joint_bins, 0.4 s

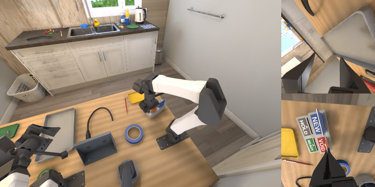R joints 28 -17 125 73 93 -78, 246 -259 858, 2 -4 -100, -96 -27 0, 1. L joints -25 -61 158 27 65 29, 280 301 868, 86 -7 -50, -29 74 -61, 75. Camera -86 -30 1406, 64 -26 -73, -38 -93 0

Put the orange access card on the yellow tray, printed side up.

128 128 100 152 129 129 0 128 128 128 128 128 128 255
